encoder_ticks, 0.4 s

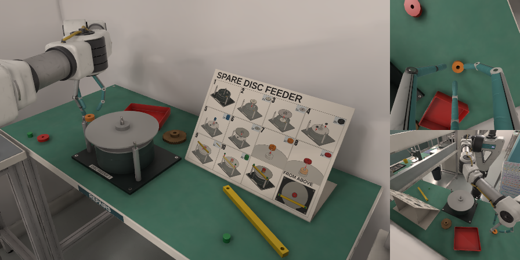R joints 87 -16 -94 39 -90 86 -149, 564 243 51, -1 -1 -100, 91 41 -1, 51, tips 0 -31 200, 28 16 199, -28 16 199. Torso joints 373. Base. Camera -64 -774 627, 67 54 -51, 62 -78 0
3042,1867,981,2491,1020,3023,350,51,0,-31,200,28,16,199,-28,16,199,373,0,0,2048

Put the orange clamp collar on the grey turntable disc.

3036,1846,979,2459,1017,3014,349,51,0,-31,199,27,16,199,-28,16,199,373,0,0,2048
